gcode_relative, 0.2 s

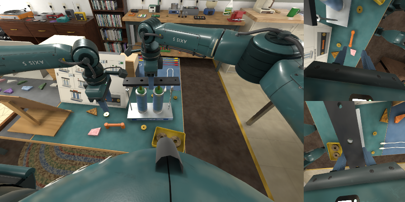R 514 53 1036, 0 -1 -100, 99 11 0, 47. L 393 215 1013, -1 0 -100, -99 -11 1, 44. Base. Head 6 49. Camera 107 8 1379, 66 7 -75, 10 -99 0

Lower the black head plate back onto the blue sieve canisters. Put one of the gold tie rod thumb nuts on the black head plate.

T1 G91 G1 X0.7 Y7.5 Z-7.1 A0.0 B0.0 C0.0 S35.6
